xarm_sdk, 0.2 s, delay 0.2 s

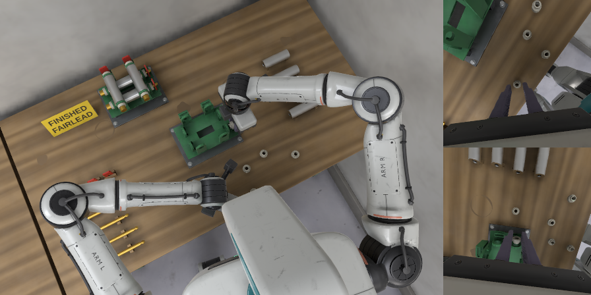R 495 -85 68, 0 0 -100, -99 -15 0, 23. L 291 48 43, 0 0 -100, -65 -76 0, 32. Base. Camera 187 57 1128, 23 -7 -97, -32 -95 -1
right.set_servo_cartesian([494.5, -84.6, 67.7, 180.0, -0.2, -81.3])
right.set_gripper_position(151)
left.set_servo_cartesian([291.1, 48.2, 43.0, -179.8, 0.1, -40.4])
left.set_gripper_position(215)
base.move(0.0, 0.0, 0.0)

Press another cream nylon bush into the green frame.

right.set_servo_cartesian([494.1, -80.6, 66.8, 180.0, -0.2, -81.3])
right.set_gripper_position(0)
left.set_servo_cartesian([291.3, 47.4, 34.8, -179.9, 0.1, -40.2])
